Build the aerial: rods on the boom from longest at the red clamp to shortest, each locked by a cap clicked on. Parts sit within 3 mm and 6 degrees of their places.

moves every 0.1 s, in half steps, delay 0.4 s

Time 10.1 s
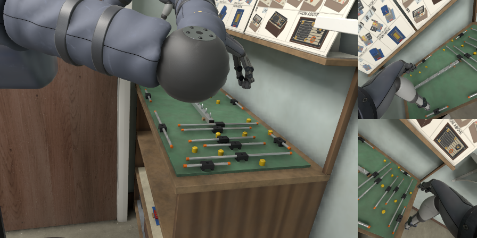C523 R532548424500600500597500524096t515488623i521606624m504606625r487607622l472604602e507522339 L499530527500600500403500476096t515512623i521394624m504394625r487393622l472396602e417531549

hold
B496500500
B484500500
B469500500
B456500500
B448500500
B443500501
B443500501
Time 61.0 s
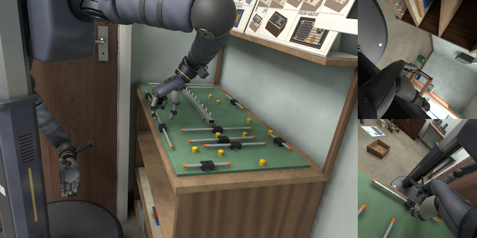C523 R496592466500600500403500475021t515522624i515572625m506543574r490540566l478539559e519509406 L418651459507452413453421540096t515512623i521394624m504394625r487393622l472396602e357590516

R501534498
R501532498498502499500t500505500i500495500
R500520500t500504500i500495500
R497510500500500500500t500504500i500495500
R500504500t500504500i500495500
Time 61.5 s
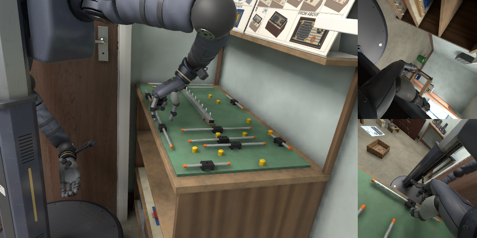C523 R496595465500600500403500475018t515524624i515570625m506543574r490540566l478539559e520509408 L418651459507452413453421540096t515512623i521394624m504394625r487393622l472396602e357590516

Rt500504500i501494500
R500498500t500503499i501496499
R500482500t501508497i502490496m500500498r500501498l501500499
R500462503t501515495i502485494m500500497r500500497l501500497
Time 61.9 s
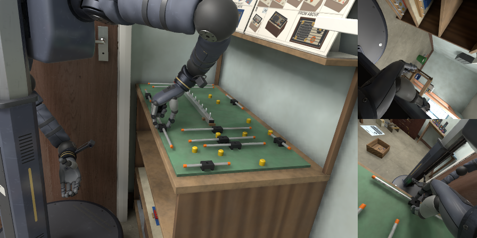C523 R496599465500600500403500475009t515529625i515564626m506543574r490540566l478539559e521510409 L418651459507452413453421540096t515512623i521394624m504394625r487393622l472396602e357590516

R502436511500506500500t502517495i502485495m500500497r500500497
R504420525500512500500m500500497r500500497
R510436551500522500500m500500497r500500497l501501498
R515464575500532500500m500500497l501501498
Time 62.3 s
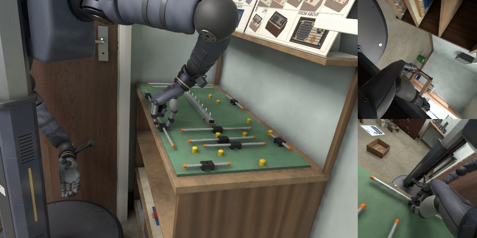C523 R496595466500600500403500476008t515530624i516562625m507543572r490540564l479540558e520509407 L418651459507452413453421540096t515512623i521394624m504394625r487393622l472396602e357590516

R520484588499538502500m500500497r500500497l500500498
R520496588499538502500m500500497l500500498
R518500587500538500500
R517500586501538498500m500500497r500501498l500501498e526504546
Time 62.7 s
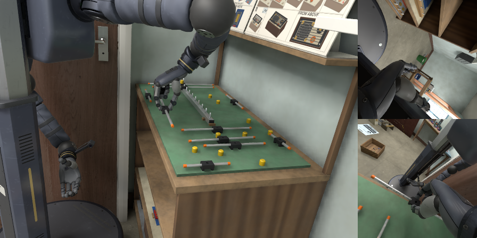C523 R498582473500600500401500488007t515531624i516562625m507543569r490540561l479540555e521509408 L418651458507452412453421540096t515512623i521394624m504394625r487393622l472396602e357590516

R517500586501538498500e522500548 Le500500500
R520500586501538498500
R518500584500538500500m500501498r500501499l500501499
R517500586503538500500
